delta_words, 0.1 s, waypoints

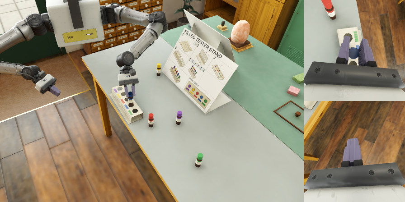R -496 922 951, 78 48 -40, -45 0 -89, 0. L -97 855 876, 16 69 -71, -98 0 -21, 22. Base. Camera 986, 1 72 70, 100 -1 0

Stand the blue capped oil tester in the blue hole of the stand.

R right 0 tipaway 0 L down 29 near 1 ccw 1 close 22 B500500500
